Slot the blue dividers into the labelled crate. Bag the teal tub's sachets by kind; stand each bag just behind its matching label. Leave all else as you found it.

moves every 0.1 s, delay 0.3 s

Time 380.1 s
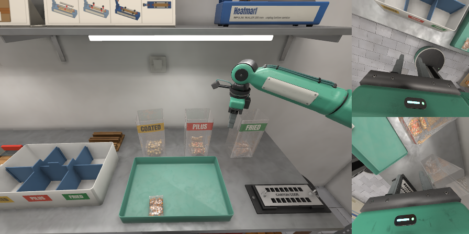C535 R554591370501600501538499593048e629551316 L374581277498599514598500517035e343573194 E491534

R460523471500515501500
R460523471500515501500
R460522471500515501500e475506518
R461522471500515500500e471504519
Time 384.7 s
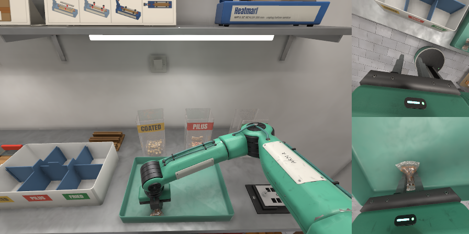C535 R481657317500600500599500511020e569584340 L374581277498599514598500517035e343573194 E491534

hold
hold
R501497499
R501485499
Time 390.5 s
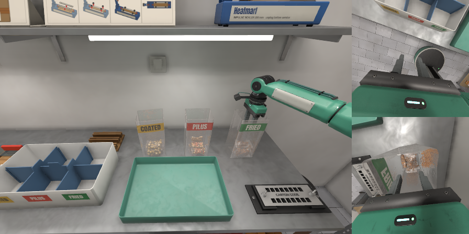C535 R591611397500600500494500600048e632559313 L374581277498599514598500517035e343573194 E491534

R501483499
R500468499
R500461499
R500461499
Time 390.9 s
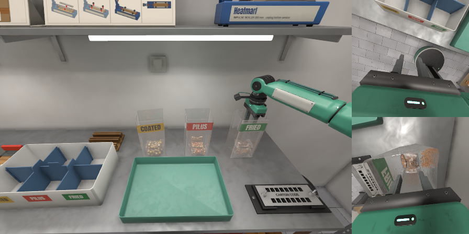C535 R591611397500600500494500600048e632559313 L374581277498599514598500517035e343573194 E491534

R500465499
R500471499e495487503
R500483499
hold
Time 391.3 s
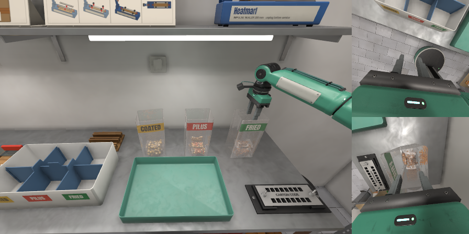C535 R591596397500600500494500600048e632555314 L374581277498599514598500517035e343573194 E491534

R501499499
hold
hold
hold
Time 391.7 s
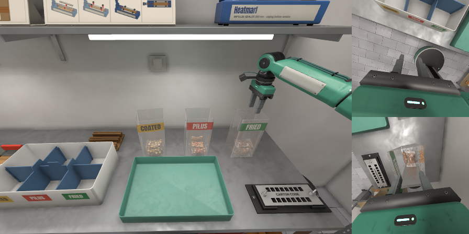C535 R591588397500600500494500600048e631550314 L374580277498599514598500517035e343573194 E491534

hold
R500499499
E509500
E532500
E565500
E594500
E609500
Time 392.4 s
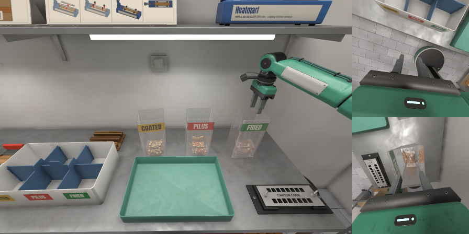C535 R594588395500600500496500600048e632551312 L375580279498599514599500516035e342573197 E492534

E602500
E576500
hold
hold
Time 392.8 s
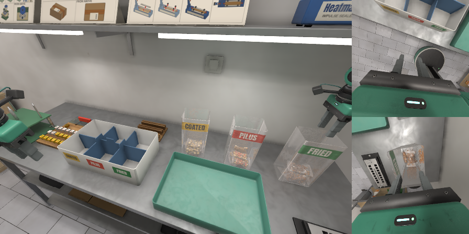C535 R650588349500600500533500594048e654551257 L402580322503599514598500478035e342573258 E514534

hold
hold
hold
hold
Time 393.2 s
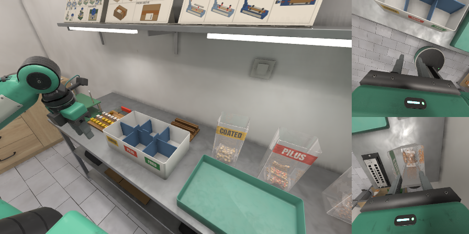C535 R671588317500600500551500586048e657551226 L423580340506599513591500459035e351573289 E526534

hold
B500500497
B500501487
B500503474
B499505461
B499506449
B499507439
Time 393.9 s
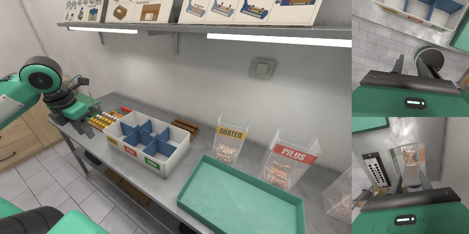C535 R671588316500600500551500586048e657550225 L424580340506599513591500459035e352573289 E526534

B500507431
B500508426
B500508423
B499508425
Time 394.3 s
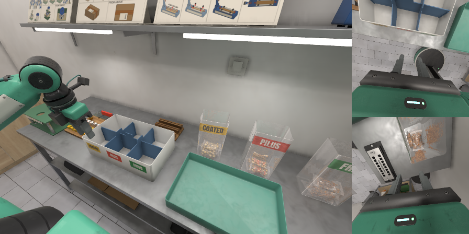C535 R671588316500600500551500586048e657550225 L424580340506599513591500459035e352573289 E526534

B499508428
B499507434
B500506442
B500505452
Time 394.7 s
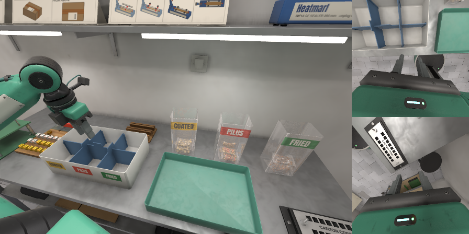C535 R671588316500600500551500586048e657550225 L424580340506599513591500459035e351573289 E526534

B500504465
B499502479
hold
hold
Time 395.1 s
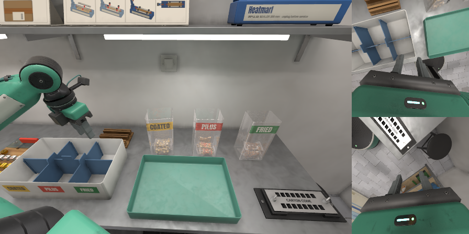C535 R671588316500600500551500586048e657551225 L424580340506599513591500459035e351573290 E526534

hold
hold
R494498487501507500540 L516500504501503499540
R488495475502513500540 L532500508501506499540
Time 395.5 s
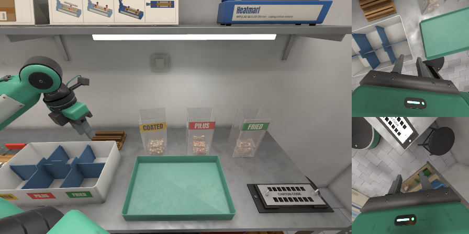C535 R671588316500600500551500586048e657551226 L424580340506599513591500459035e352573290 E526534

R486494468502517501540 L545500511501508498540
R485495467502518501534 L551500513502509497540
R484496467502518501500 L554500515502510497534
R483495467502518501500 L554500515502510497500
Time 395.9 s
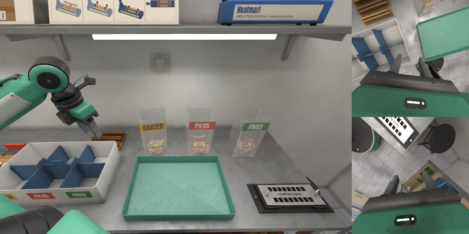C535 R669587311500600501559499581076e658551219 L430581342507599513589500455057e353568294 E526534

R483495467502519501500 L554501515502510497500
R483496466502519501500e498501467 L554501515502510497500e532467537
R484496466502518501500 L554501514502510497500e535468535
R484496466502518501500 L554500515502510497500
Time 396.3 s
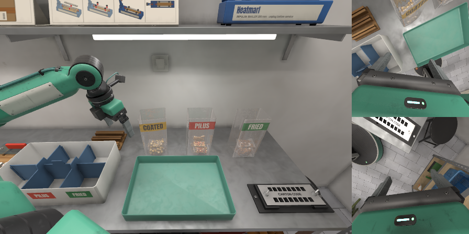C535 R662586298500600505578497562110e659553205 L452581349512598514582498443110e361554310 E526534

R483496466502518501500 L554501515502510497500
R483496467502518501500 L553500515502510497500
R483496467502519501500 L553500515502509497500
R484496467501519502500 L553500515502509496500e544485525
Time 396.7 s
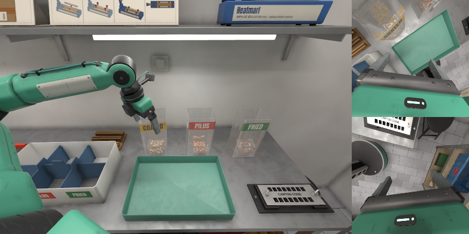C535 R656584284501600508592496538110e658555190 L475582356517597514573497432110e375541326 E526534

R484495467501518502500 L554500515502510496500
R484496467502518501500 L554500515503510497500
R483496467502518501500 L553501515502510497500
R483496467502518501500 L553500515502510497500
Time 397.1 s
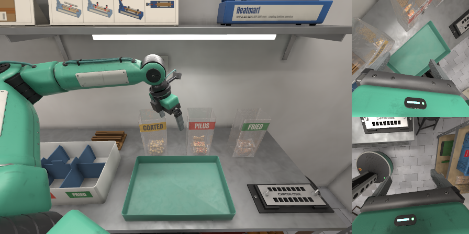C535 R649583270502599510599497512110e655557176 L498583363523596513563495422110e393534338 E526534

R483496467501518501500 L553500515502510497500e548499516
R483496468501518501500 L553500515502510497500e549499513
R484496470502517501500 L553501515502509497500e549502511
R487496473502514500500 L553501516503509497500e551506510
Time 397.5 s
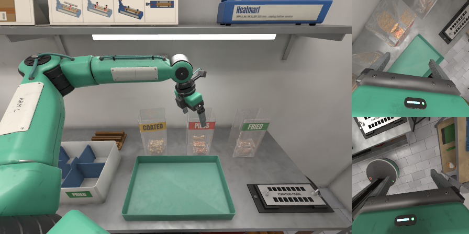C535 R643582256504599513599498485110e650561163 L521584370528595511551495414110e412532347 E526534

R491497484501508500500e493507490 L553500516503510497500e550506507
R496499495 L553500515502510496500
L553501516502510496500
R499499500499500500500 L553502516502509497500
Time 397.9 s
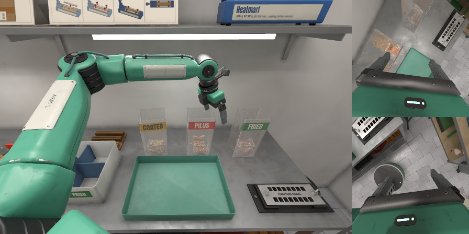C535 R637580243506599514592500461110e643564152 L544584376533594509538496407110e433532353 E526534

L552500515502509497500
L552500514502510497500e558512491
L552500515503510497500
R498499499 L551500515503509497500
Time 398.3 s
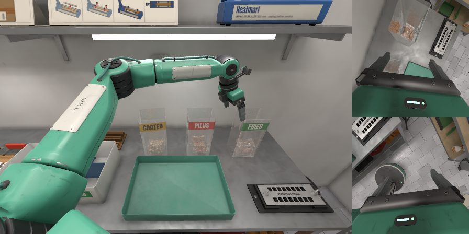C535 R636581242506599514591500459110e643566151 L566585383538592506524497403110e455537354 E526534

L542501512502507497500
L531500509502506498500
L516500505
L504502502
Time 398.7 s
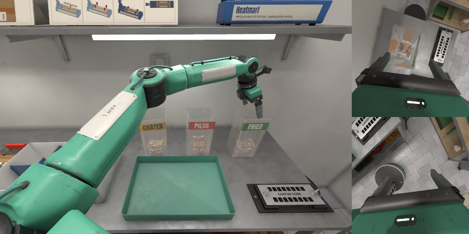C535 R636580242507599513591500459110e643566151 L589586390541591503509498400110e481543349 E526534

hold
hold
hold
L499499498
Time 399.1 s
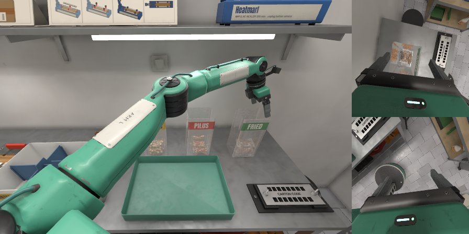C535 R636581242506599513591500459110e642566151 L598587393543590501504500400110e493546344 E526534

hold
hold
hold
hold
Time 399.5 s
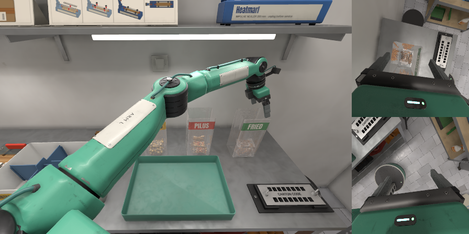C535 R636581242506599513591500459110e643566151 L598587393543590502504500400110e493546344 E526534

L497499499
R497498499 L496499499
hold
hold
hold
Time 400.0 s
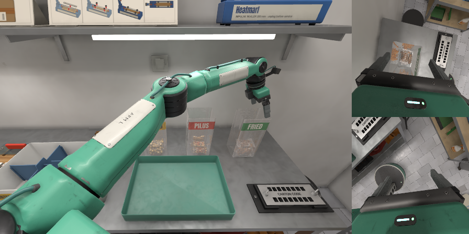C535 R636581242506599513591500459110e643566151 L598587393543590502504500400110e493546344 E526534

L498508503500500493500
L497517507500500488500
L495522508500500489500e479519513
L496522504500500492500e485515508
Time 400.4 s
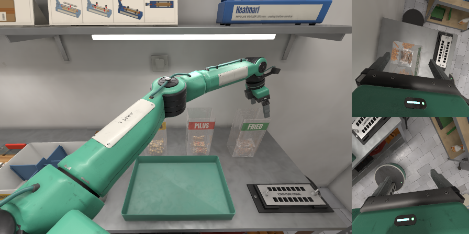C535 R635580242506599513591500459110e643566151 L598587393544590502504500400110e492546345 E526534

L498522500
L499523499
L500522498
L498520499
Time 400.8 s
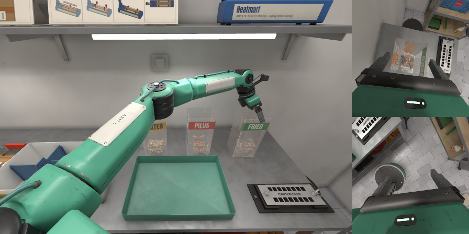C535 R635580242507599513591500459110e643565151 L597597395556583502504500400110e483552350 E526534

L498511500
L498503500500500499460
L498498499500500500460
L498497499500500500460
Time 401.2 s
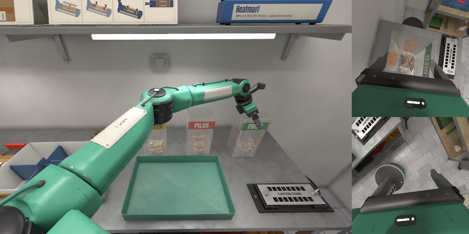C535 R635580242506599513591500459110e643566151 L597606395556583502504500400110e482558351 E526534

hold
L499500499
L498499499500500500460
L498498499500500500490
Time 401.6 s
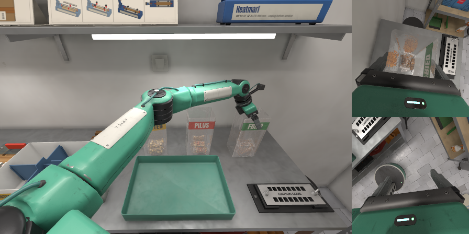C535 R635580242506599513591500459110e643566151 L597606395556582502504500400110e482558351 E526534

L498498499500500500490
L499500499500500500490
L499500499500500500490
hold
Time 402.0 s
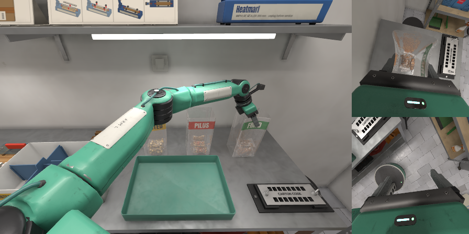C535 R635580242506599513591500459110e643566151 L597606395556583502504500400070e482558351 E526534

L498499499500500500490
L498499500500500499490
L498498500500500499490
L498498499500500500490
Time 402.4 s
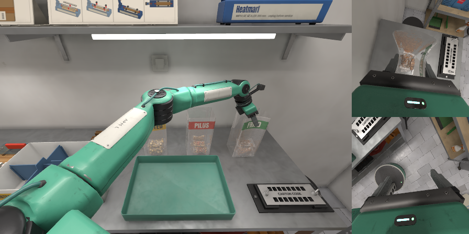C535 R635580242506599513591500459110e643566151 L597606395556583502504500400052e482559350 E526534

L499498499501500500490
L499499499501500500490
L498499499500500500490
L498499499500500500490
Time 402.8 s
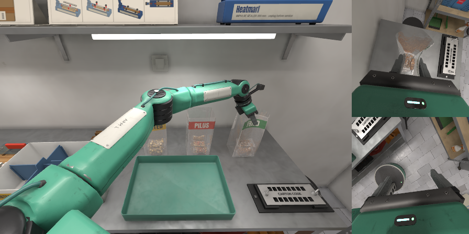C535 R635580242506599513591500459110e643566151 L597606395556582502504500400032e482559351 E526534

L498499500500500500490
L498499500500500500490
L498499499500500500494
L499499499500500500495
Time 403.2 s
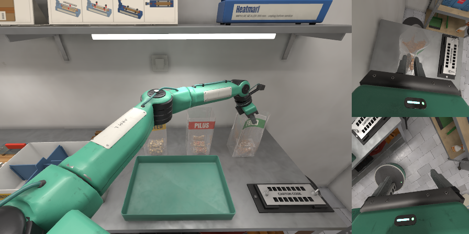C535 R635580242506599513591500459110e643566151 L597606395556583502504500400012e482559351 E526534

hold
L499496499
L498484498
L498472497
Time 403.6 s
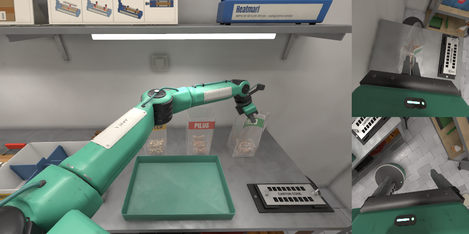C535 R635580242506599513591500459110e643566151 L597606396556583502504500400003e482559351 E526534

L498465495e501482498
L497465490e497480499
L496468477e488479501
L494473464e484480504
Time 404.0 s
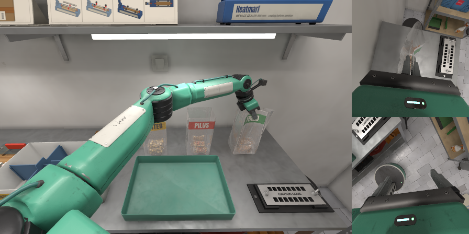C535 R635580242506599513591500459110e643566151 L597599395556583502504500400003e482556350 E526534

L493478454e480481504
L492484449e480482503
L490488447e482483502
L488487447499501499500e482482501
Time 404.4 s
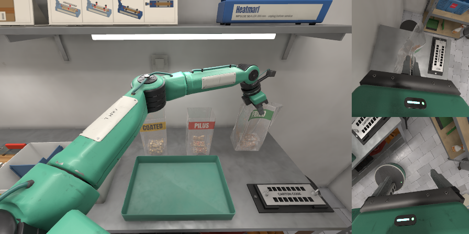C535 R635580242506599513591500459110e643566151 L596587384556583503504500400003e477547351 E526534

L480487450e478481501
L471487455e473482501
L461488463
L454490471
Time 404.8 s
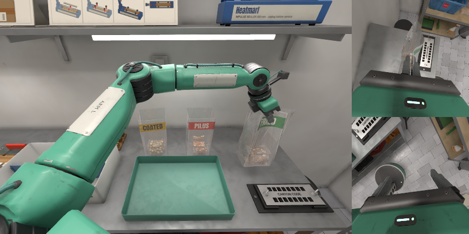C535 R635581242506599513591500459110e643566151 L592582361557582502504500400003e467538352 E526534

L449491481
L446492487e450495500
L445492492e449496497
L444493493e448499495
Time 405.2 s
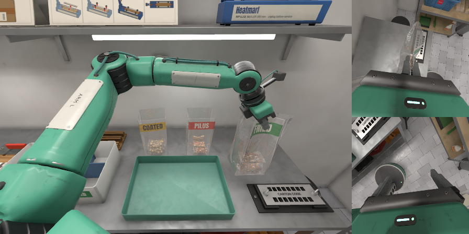C535 R635580242506599513591500459110e643566151 L575578347557582502504500400003e452531353 E526534

L444494494
L444494495
L444493495
L444493494e447508484
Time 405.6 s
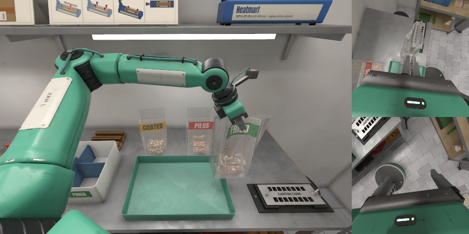C535 R636580242506599513591500459110e643566151 L553575343557582502504500400003e430529351 E526534

L444494494e447509481
L444494494e447513478
L444493494e449515475
L444493495e450519472
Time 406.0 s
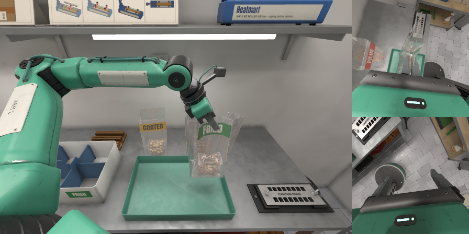C535 R636580242506599513591500459110e643566151 L530572340557582502504500400003e408533346 E526534

L444493495e452520468
L444494495e454522465
L444494494500501501500e455523462
L444494495
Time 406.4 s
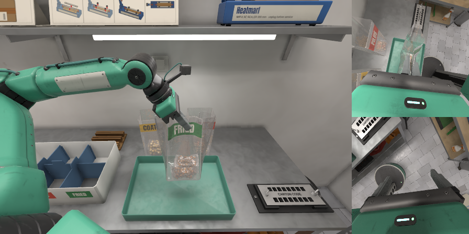C535 R636580242506599513591500459110e643566151 L507570337557582502504500400003e385539335 E526534

L444495495
L444495496
L444496497
L444497498
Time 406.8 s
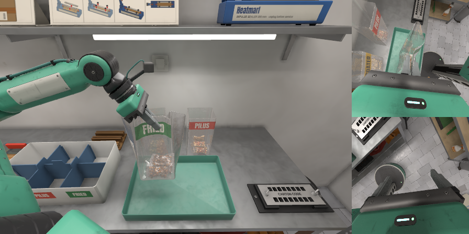C535 R636580242506599513591500459110e644566152 L484568335557582502503500400003e367549318 E526534

L443499499
L443499500
L444499500e489527463
L444500500e492528466
